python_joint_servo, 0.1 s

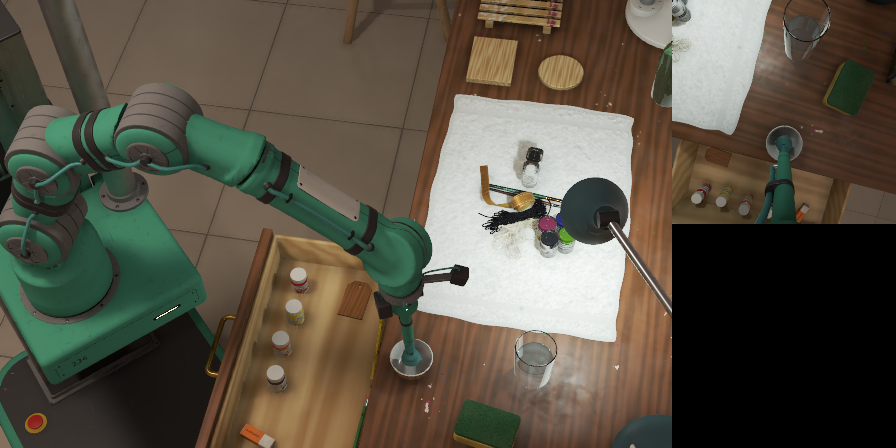R joints -44 21 33 75 -15 56 139, 488 416 141, 4 4 -100, 94 -35 3, 40. Torso joints 470. Camera 1255 -98 1787, -52 27 -81, 54 84 -7
arm.servo_j([-0.770, 0.363, 0.578, 1.300, -0.261, 0.982, 2.431])
arm.gripper.move(0.040)
torso.move(0.470)

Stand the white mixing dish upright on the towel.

arm.servo_j([-0.768, 0.440, 0.560, 1.249, -0.275, 1.039, 2.410])
arm.gripper.move(0.000)
